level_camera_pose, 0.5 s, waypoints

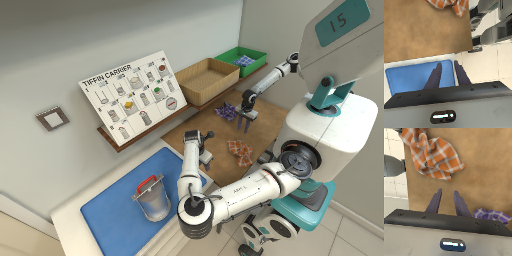R 293 818 837, 0 100 0, -71 0 71, 38. L 22 745 512, 17 97 17, 71 0 -71, 40. Base. Camera 900, -3 69 73, 100 5 0
R573704459500600500429500571038 L506686378517597517571500429040 B500500500

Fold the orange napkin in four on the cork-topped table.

R584702468496600500469499595038 L530696417504599511595500469040
